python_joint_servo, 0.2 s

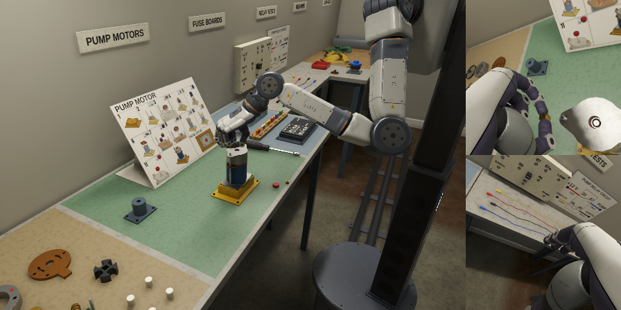R joints -47 65 93 129 93 -98 14, 305 -469 497, 0 0 -100, 100 0 0, 96, tips 15 -12 123, 21 106 124, 4 106 125, -13 107 122, -28 104 102. L joints -24 23 45 120 21 -79 23, 308 570 178, 0 0 -100, -67 -75 0, 1, tips 18 -34 106, 20 -54 108, 6 -45 62, -10 -42 56, -22 -42 51. Torso joints 900. Camera -264 1165 608, 60 -64 -48, -73 -69 0
right.servo_j([-0.820, 1.142, 1.621, 2.244, 1.627, -1.712, 0.247])
right.gripper.move(0.096)
right.move_thumb(0.015, -0.012, 0.123)
right.move_index(0.021, 0.106, 0.124)
right.move_middle(0.004, 0.106, 0.125)
right.move_ring(-0.013, 0.107, 0.122)
right.move_little(-0.028, 0.104, 0.102)
left.servo_j([-0.422, 0.393, 0.789, 2.098, 0.364, -1.371, 0.398])
left.gripper.move(0.001)
left.move_thumb(0.018, -0.034, 0.106)
left.move_index(0.020, -0.054, 0.108)
left.move_middle(0.006, -0.045, 0.062)
left.move_ring(-0.010, -0.042, 0.056)
left.move_little(-0.022, -0.042, 0.051)
torso.move(0.900)

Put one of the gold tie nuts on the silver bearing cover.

right.servo_j([-0.820, 1.143, 1.621, 2.244, 1.628, -1.712, 0.248])
left.servo_j([-0.337, 0.319, 0.633, 2.212, 0.131, -1.527, 0.580])
left.gripper.move(0.000)
left.move_thumb(0.018, -0.040, 0.103)
left.move_index(0.021, -0.046, 0.103)
left.move_ring(-0.011, -0.043, 0.056)
